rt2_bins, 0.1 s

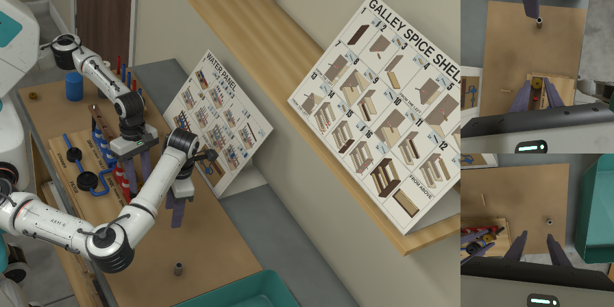R 452 -332 212, 0 0 -100, -20 -98 0, 53. L 434 -161 158, 7 -24 -97, -97 -26 0, 37. Base. Camera -77 -1211 1452, 44 57 -69, 87 -48 15

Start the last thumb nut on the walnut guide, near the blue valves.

0 126 146 128 128 128 141 149 128 128 128 128 128 128 181 128 128 128
